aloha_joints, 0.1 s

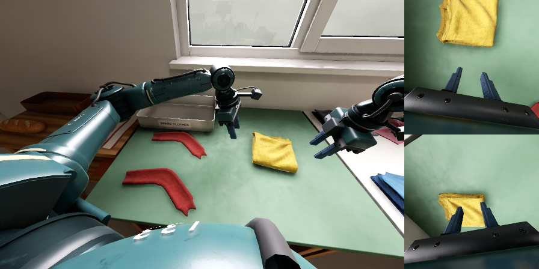R joints 79 46 -67 99 -96 94 -51, 506 -196 121, 15 16 -98, -97 -18 -18, 40. L joints 84 32 -76 95 87 -81 -30, 508 62 111, 14 -31 -94, -99 1 -15, 43. Torso joints 281. Base. Head 22 42. Camera 107 32 435, 69 28 -67, 38 -93 0
[1.459, 0.557, -1.323, 1.654, 1.517, -1.421, -0.523, 0.39, 1.384, 0.803, -1.164, 1.725, -1.678, 1.637, -0.882, 0.36, 0.281, 0.000, 0.000, 0.000, 0.386, 0.732]

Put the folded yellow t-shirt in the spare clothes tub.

[1.458, 0.494, -1.336, 1.665, 1.481, -1.415, -0.424, 0.42, 1.402, 0.862, -1.184, 1.768, -1.699, 1.689, -1.016, 0.36, 0.281, 0.000, 0.000, 0.000, 0.384, 0.732]
